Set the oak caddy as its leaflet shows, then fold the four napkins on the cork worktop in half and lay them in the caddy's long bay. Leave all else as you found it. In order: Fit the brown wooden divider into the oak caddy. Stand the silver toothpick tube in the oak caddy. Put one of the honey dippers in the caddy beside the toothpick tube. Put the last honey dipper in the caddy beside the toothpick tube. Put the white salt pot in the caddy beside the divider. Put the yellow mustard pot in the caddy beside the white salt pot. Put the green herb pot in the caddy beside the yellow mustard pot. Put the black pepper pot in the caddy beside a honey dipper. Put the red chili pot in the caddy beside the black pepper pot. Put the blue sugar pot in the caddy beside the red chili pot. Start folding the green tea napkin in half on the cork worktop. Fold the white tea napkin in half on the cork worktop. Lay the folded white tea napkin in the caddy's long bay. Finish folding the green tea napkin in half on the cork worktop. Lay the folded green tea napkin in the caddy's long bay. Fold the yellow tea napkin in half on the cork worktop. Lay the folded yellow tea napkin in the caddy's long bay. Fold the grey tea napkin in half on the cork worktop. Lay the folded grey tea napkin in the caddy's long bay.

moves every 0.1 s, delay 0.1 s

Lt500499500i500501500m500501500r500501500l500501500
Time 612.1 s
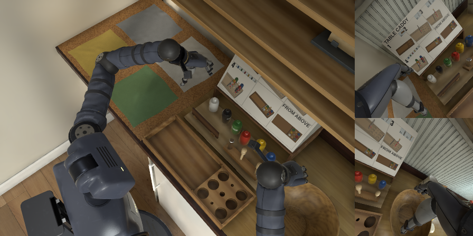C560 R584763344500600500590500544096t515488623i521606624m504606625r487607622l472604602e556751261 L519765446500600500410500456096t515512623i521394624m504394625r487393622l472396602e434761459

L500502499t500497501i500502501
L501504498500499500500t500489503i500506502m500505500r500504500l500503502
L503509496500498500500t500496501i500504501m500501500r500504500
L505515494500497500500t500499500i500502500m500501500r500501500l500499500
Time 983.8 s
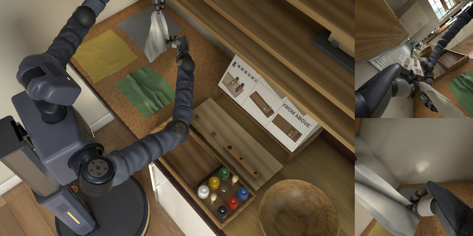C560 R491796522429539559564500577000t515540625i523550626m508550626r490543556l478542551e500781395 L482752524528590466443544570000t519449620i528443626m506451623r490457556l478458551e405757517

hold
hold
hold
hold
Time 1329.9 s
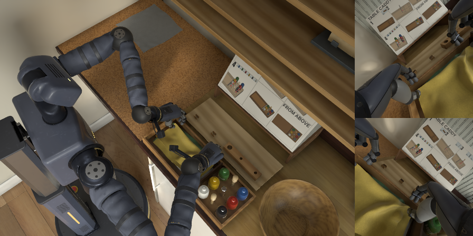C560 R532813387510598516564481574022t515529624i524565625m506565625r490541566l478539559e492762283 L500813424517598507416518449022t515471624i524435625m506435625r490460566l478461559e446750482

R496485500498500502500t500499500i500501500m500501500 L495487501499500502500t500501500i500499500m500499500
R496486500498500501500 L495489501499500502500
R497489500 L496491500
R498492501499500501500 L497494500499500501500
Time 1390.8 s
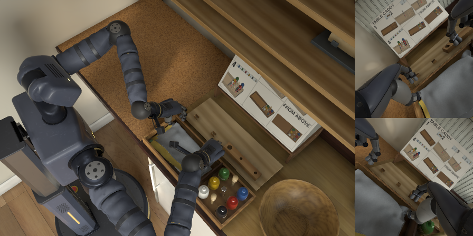C560 R532807387510598516564481574029t514525624i524569625m506568626r490540566l479539559e492761282 L501807424517598507416519449029t515475624i524432625m506431625r490460566l478461560e445742481

R500495500 L500495500499500501500
L500498500
hold
hold
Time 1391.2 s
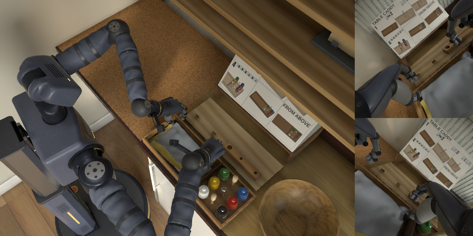C560 R532805386510598515564482574030t514524624i524569625m506569626r490540566l479539559e492761283 L501805424516599506415517449030t515476624i524431625m506431625r490460566l478461560e445741481

R499497501t501499500i500501500m500502500 L499497501t500502500i500499500m500498500
R499492501t501496500i500504500m500504500 L499493502t500504500i500496500m500496500
R499486502499500501500t500496500i500504500m500505500 L498486503500500501500t500504500i500496500m500496500e495489503
R498480504498500502500 L498480504499500502500t500504500i500496500m500497500e493486504
R498475505497500502500t500494500i500506500m500506500 L497475506499500503500t500506500i500494500m500494500
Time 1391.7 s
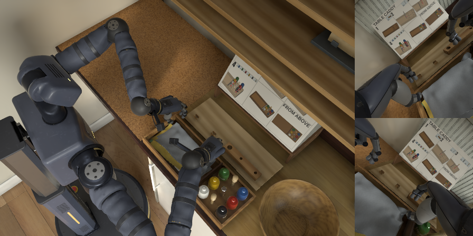C560 R532801387509599514565484575037t515521624i524573625m506573626r490540566l479539559e493760284 L500801424515599506415516449037t515479624i524427625m506427625r490460566l478461560e443737483

R497473506497500502500t500496500i500503500m500503500 L496473508499500503500t500504500i500497500m500497500
R495474510497500502500t500491500i500509500m500508500 L494474512499500503500t500508500i500492500m500492500
R493476514497500501500t500497500i500503500m500502500e515490517 L491477517499500503500t500503500i500497500m500497500
R490480520498500501500t500490500i500510500m500509500e517487520 L487481524499500503500t500510500i500490500m500490500
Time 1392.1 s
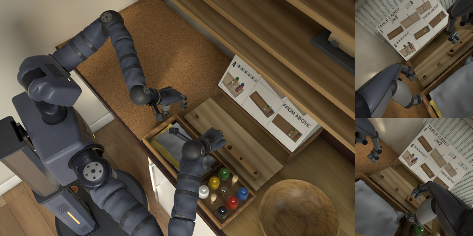C560 R530790390506599510565489575051t515514625i524580625m506580626r490540566l479539559e499757289 L498790428511599505415512449051t515486624i524420626m507420625r490460566l478461560e437732488

R486483525498500501500t500497500i500502500m500502500e520488526 L483484530499500503500t500503500i500498500m500497500
R483486529498500501500t500490500i500509500m500510500 L481486535499500502500t500510500i500491500m500490500
R483487531498500501500t500497500i500503500m500503500 L480488537499500502500t500503500i500497500m500497500
R483487531498500501500t500489500i500510500m500511500 L479490537t500510500i500489500m500490500e463498527
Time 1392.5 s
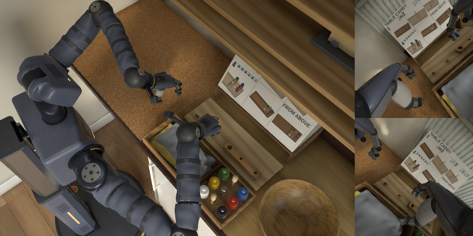C560 R524783401505600507565492575066t515506625i524587626m506587626r490540566l479539559e507752301 L490783442507600503414508449066t515494624i524413626m507412626r490460566l478461560e424731500

R483487531498500501500t500496500i500504500m500504500 L479489537500500502500t500504500i500496500m500497500
R482488530498500501500t500489500i500511500m500511500 L479489537500500503500t500511500i500490500m500490500
R482488530t500495500i500505500m500505500e512483537 L479490537t500505500i500496500m500496500
R482491531499500501500t501489498i500508499m500512499e510483537 L478492538499499502500t500511499i500490499m500488500
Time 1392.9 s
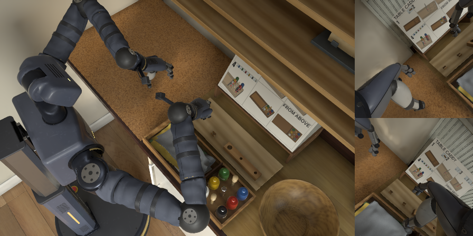C560 R516777414503600504565495576086t515496625i524598626m507597626r490540566l479539559e514746317 L481779457504600502414505449086t515504625i524402626m507404626r490460566l478461560e407732510

R481493532499500501500i500507498m500508499 L477493538i500493498
R481496532i500506499 L477495539500500501500
R481497532499500500500 L477498540500500501500
R480498531 L477499540
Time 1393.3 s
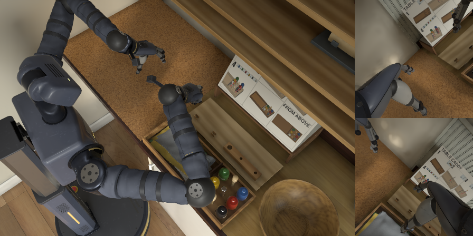C560 R508775428502600502565497576096t516488623i524606624m507606625r490540566l479539559e517741334 L471776474503600502414503448096t515512623i524395624m507394626r490460566l478461560e388737518

R480499532 L477499540500500501500e454513507
R480499532500500501500 L476499539500500502500
R480499532 L476498539
R480499532499500501500 L477498539499500501500
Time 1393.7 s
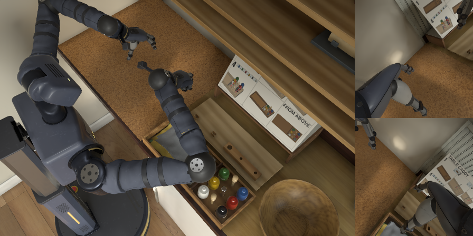C560 R500774441501600501566498575096t516488623i524606624m507606625r490540566l479539559e517738351 L461776491501600501414501448096t515512623i524395624m507394626r490460566l478461560e369743520

R480499531 L477499539
R482499528 L479499536
R485499524 L482499530
R490499516e493494518 L487499520500500501500
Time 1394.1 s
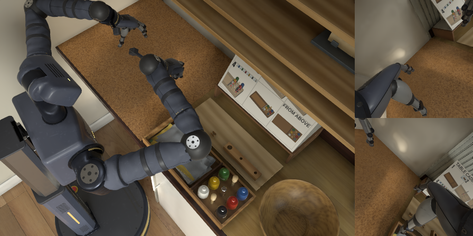C560 R491774454501600500566500575096t516488623i524606624m507606625r490540566l479539559e514735366 L451775507501600500414501448096t515512623i524395624m507394626r490460566l478461560e355750518

R494499510 L493499512
L497499506
hold
R500500499
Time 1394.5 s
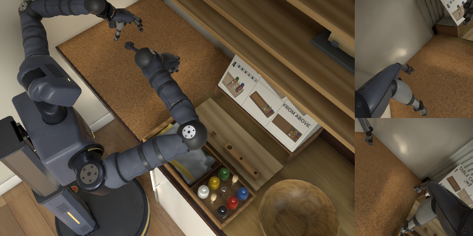C560 R489774458501600500566499575096t516488623i524606624m507606625r490540566l479539559e512734369 L448775512500600500414500449096t515512623i524395624m507394626r490460566l478461560e352751518

hold
hold
R500500500
hold
